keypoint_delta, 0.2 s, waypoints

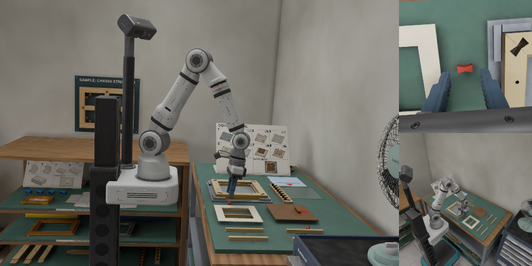R 156 492 1525, -14 99 -1, -9 0 100, 38. Base. Camera 567, 1 16 99, 100 -5 0

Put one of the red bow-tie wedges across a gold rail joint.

R500500500500500500500501500 B500500500
